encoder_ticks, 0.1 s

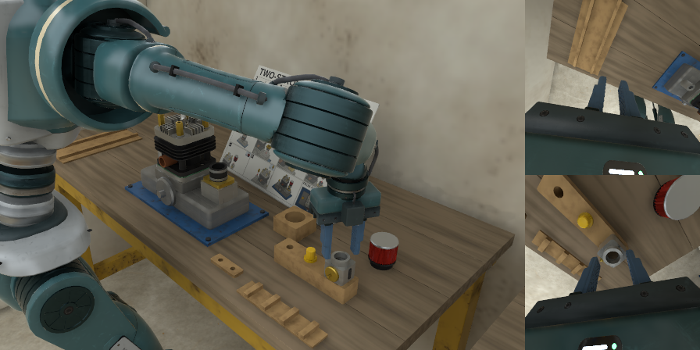R joints 80 81 -107 112 77 -66 -27, 351 -400 98, 0 0 -100, 87 -49 0, 44. L joints 104 99 -99 115 -89 95 -151, 315 471 261, 1 -1 -100, 23 -97 1, 22. Torso joints 437. Base. Camera -237 -821 619, 61 65 -46, 73 -69 0
2956,2972,829,3320,2929,1302,1740,44,3227,3176,926,3361,1031,3127,336,22,437,0,0,2048

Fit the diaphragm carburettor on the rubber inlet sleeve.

2939,2962,822,3308,2920,1324,1743,44,3227,3176,926,3361,1031,3127,335,22,437,0,0,2048
